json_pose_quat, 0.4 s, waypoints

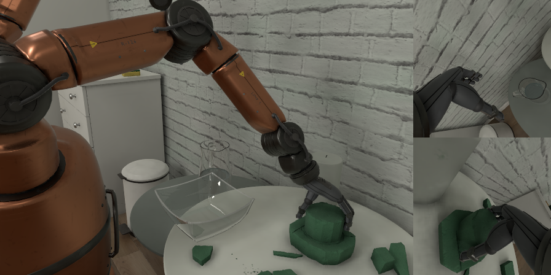R 593 -342 667, 0 1 -100, 68 -73 -1, 81, tips 12 -13 101, 18 92 102, 3 86 105, -11 86 102. L 574 174 981, 0 0 -100, -100 0 0, 81, tips 13 10 103, 18 -89 104, 3 -89 105, -11 -90 102. Camera 24 -723 1089, 52 79 -33, 83 -55 -1
{"right": {"position": [0.593, -0.342, 0.667], "rotation": [0.004, -0.931, -0.365, 0.000], "gripper": 0.081, "thumb": [0.012, -0.013, 0.101], "index": [0.018, 0.092, 0.102], "middle": [0.003, 0.086, 0.105], "ring": [-0.011, 0.086, 0.102]}, "left": {"position": [0.574, 0.174, 0.981], "rotation": [0.000, 0.707, -0.707, 0.000], "gripper": 0.081, "thumb": [0.013, 0.010, 0.103], "index": [0.018, -0.089, 0.104], "middle": [0.003, -0.089, 0.105], "ring": [-0.011, -0.090, 0.102]}}

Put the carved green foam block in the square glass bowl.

{"right": {"position": [0.593, -0.342, 0.672], "gripper": 0.073, "thumb": [0.013, -0.006, 0.103], "index": [0.018, 0.087, 0.104], "middle": [0.003, 0.080, 0.106], "ring": [-0.011, 0.083, 0.103]}}
